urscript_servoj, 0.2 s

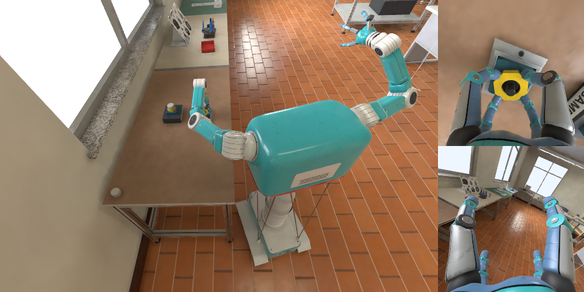R joints 25 76 34 129 -121 75 -31, 439 -443 499, 100 0 -7, -3 -92 -39, 126, tips 0 -73 123, 72 0 123, 0 72 123, -72 0 123. L joints 61 33 -27 54 -130 102 158, 598 324 45, -1 0 -100, -78 63 1, 49, tips 0 31 122, 31 0 123, 0 -31 123, -31 0 123. Torso joints 423. Base. Camera -437 425 957, 62 -11 -78, -25 -97 -6
servoj([0.4443, 1.3288, 0.5883, 2.2433, -2.1171, 1.3111, -0.5454]) # right
rq_move(0) # right
set_thumb([0.000, -0.073, 0.123]) # right
set_index([0.072, 0.000, 0.123]) # right
set_middle([0.000, 0.072, 0.123]) # right
set_ring([-0.072, 0.000, 0.123]) # right
servoj([1.0578, 0.5703, -0.4798, 0.9429, -2.2755, 1.7754, 2.7499]) # left
rq_move(156) # left
set_thumb([0.000, 0.031, 0.122]) # left
set_index([0.031, 0.000, 0.123]) # left
set_middle([0.000, -0.031, 0.123]) # left
set_ring([-0.031, 0.000, 0.123]) # left
set_torso([0.423])
set_base([0.000, 0.000, 0.0000])

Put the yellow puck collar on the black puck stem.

servoj([0.4450, 1.3293, 0.5871, 2.2428, -2.1173, 1.3108, -0.5450]) # right
servoj([1.0588, 0.5688, -0.4818, 0.9370, -2.2754, 1.7722, 2.7436]) # left
rq_move(187) # left
set_thumb([0.000, 0.016, 0.117]) # left
set_index([0.009, 0.000, 0.114]) # left
set_middle([0.003, -0.010, 0.115]) # left
set_ring([-0.011, 0.000, 0.116]) # left
set_base([0.000, 0.000, -0.0003])
